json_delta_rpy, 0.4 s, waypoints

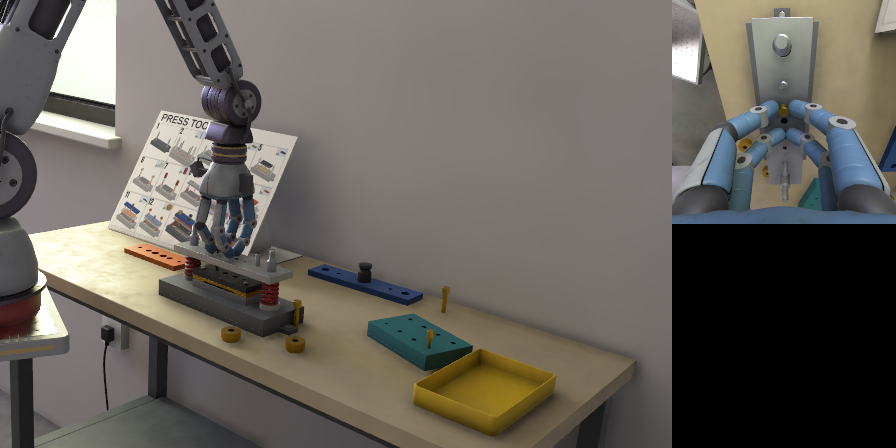R 685 102 910, 0 0 -100, 91 41 0, 10, tips 19 -13 147, 18 13 147, -18 9 147, -18 -6 147. Camera 214 -1160 1308, 46 85 -25, 89 -46 8

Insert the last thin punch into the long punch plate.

{"arm": {"position": {"x": 17.1, "y": -25.2, "z": 40.3}, "rotation": {"roll": 0.0, "pitch": -0.1, "yaw": 0.2}, "grip": 0.22, "thumb": {"thumb_x": 0.0, "thumb_y": -8.2, "thumb_z": 0.0}, "index": {"index_x": 0.0, "index_y": 9.0, "index_z": 0.0}, "middle": {"middle_x": 0.0, "middle_y": 11.9, "middle_z": 0.0}, "ring": {"ring_x": 0.0, "ring_y": -14.9, "ring_z": 0.0}}}
